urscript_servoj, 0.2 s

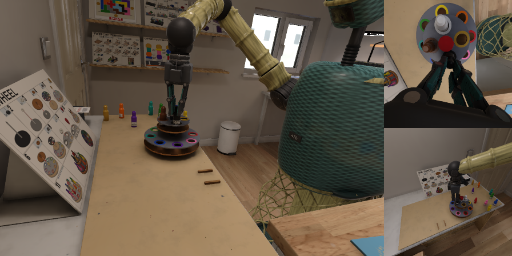R joints 141 29 48 107 -49 -70 -5, 670 -87 1067, 0 0 -100, -86 50 1, 16. Torso joints 536. Camera 882 577 1282, -36 -86 -38, -93 35 9
servoj([2.4688, 0.4994, 0.8433, 1.8734, -0.8535, -1.2304, -0.0920])
rq_move(219)
set_torso([0.536])

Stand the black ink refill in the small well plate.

servoj([2.4565, 0.5022, 0.8418, 1.8843, -0.8692, -1.2153, -0.0816])
rq_move(235)
